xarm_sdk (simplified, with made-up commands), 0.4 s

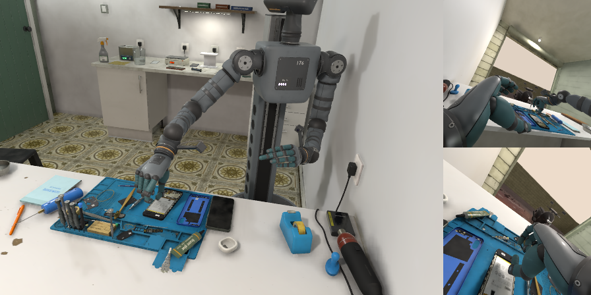R 502 -518 46, 32 -16 -93, 83 -42 36, 14, tips 17 26 106, 17 67 108, 6 43 74, -10 41 66, -21 40 59. L 371 -156 115, 4 -99 -14, -80 5 -60, 84, tips 15 2 125, 21 -96 125, 4 -96 125, -12 -97 122, -28 -97 106. Camera 1206 -467 558, -88 17 -43, 16 99 5
right.set_servo_cartesian([502.2, -517.6, 46.4, 158.9, 0.1, 63.1])
right.set_gripper_position(123)
right.move_thumb(17.0, 26.3, 106.1)
right.move_index(17.1, 67.4, 108.1)
right.move_middle(6.1, 43.1, 74.1)
right.move_ring(-10.1, 40.7, 65.9)
right.move_little(-21.3, 39.6, 59.1)
left.set_servo_cartesian([370.7, -155.5, 115.5, -102.7, -52.0, -167.5])
left.set_gripper_position(740)
left.move_thumb(15.1, 2.4, 124.7)
left.move_index(21.0, -96.1, 125.2)
left.move_middle(4.1, -96.1, 125.3)
left.move_ring(-12.4, -97.0, 121.6)
left.move_little(-28.2, -97.3, 105.9)

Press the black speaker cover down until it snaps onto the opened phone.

right.set_servo_cartesian([500.4, -517.8, 52.0, 153.8, -0.1, 63.1])
right.set_gripper_position(122)
right.move_thumb(16.9, 26.2, 106.5)
right.move_index(16.9, 67.7, 107.9)
right.move_middle(6.1, 43.2, 74.3)
right.move_ring(-10.1, 40.8, 65.2)
right.move_little(-21.4, 39.7, 58.4)
left.set_servo_cartesian([370.8, -155.7, 115.5, -102.7, -52.0, -167.5])
left.set_gripper_position(739)
left.move_thumb(15.3, 2.7, 124.7)
left.move_index(20.9, -96.1, 125.2)
left.move_middle(4.1, -96.5, 125.3)
left.move_ring(-12.5, -97.3, 121.6)
